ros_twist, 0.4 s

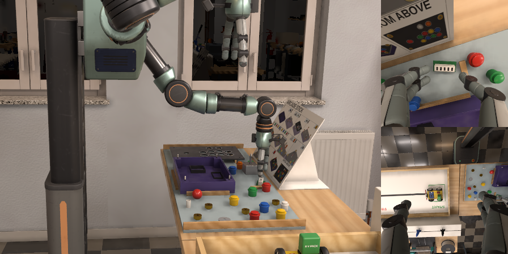R 330 -400 534, 0 0 -100, 0 100 0, 126, tips 0 -75 146, 12 74 147, -12 74 147. L 570 168 66, 0 0 -100, -36 -93 0, 55, tips 0 37 146, 12 -35 147, -12 -35 147. Base. Camera 69 -1576 649, 13 96 -23, 99 -13 2

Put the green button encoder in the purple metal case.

right_twist: {linear: {x: 0.000, y: 0.000, z: 0.000}, angular: {x: 0.00, y: 0.00, z: 0.00}}
right_gripper: {position: 0.126}
right_thumb: {thumb_x: 0.000, thumb_y: 0.000, thumb_z: 0.000}
right_index: {index_x: 0.000, index_y: 0.000, index_z: 0.000}
right_middle: {middle_x: 0.000, middle_y: 0.000, middle_z: 0.000}
left_twist: {linear: {x: 0.002, y: 0.000, z: -0.056}, angular: {x: 0.00, y: 0.00, z: 0.00}}
left_gripper: {position: 0.056}
left_thumb: {thumb_x: 0.000, thumb_y: 0.000, thumb_z: 0.000}
left_index: {index_x: 0.000, index_y: 0.000, index_z: 0.000}
left_middle: {middle_x: 0.000, middle_y: 0.000, middle_z: 0.000}
cmd_vel: {linear: {x: 0.000, y: 0.000}, angular: {z: 0.000}}
